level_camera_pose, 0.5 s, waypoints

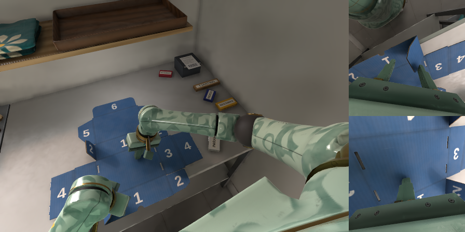R -143 607 291, -35 92 -15, -84 -38 -39, 0. L -182 563 123, -8 98 21, -96 -13 26, 60. Base. Camera 622, 0 78 63, 100 0 0
R464652323465592485416462461000 L454641281492598521404487526060 B500500500

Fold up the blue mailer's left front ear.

R464654322466593484416462462000 L458641276487594531446468578094
